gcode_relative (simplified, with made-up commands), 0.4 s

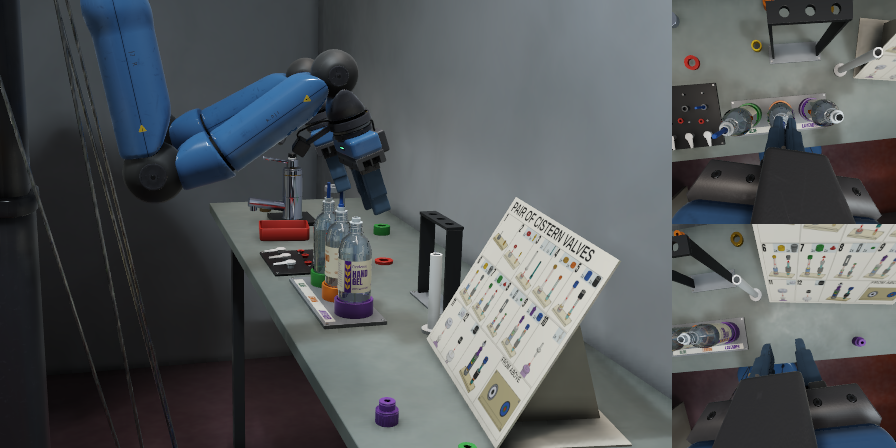R 485 -250 1091, 34 2 -94, 7 -100 0, 32. L 516 65 1064, 33 -9 -94, -26 -96 0, 6. Base. Camera 49 -1604 1383, 26 94 -23, 97 -26 2

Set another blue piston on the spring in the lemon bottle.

T2 G91 G1 X0.4 Y-0.1 Z-6.8 A0.0 B0.0 C0.0 S0.0
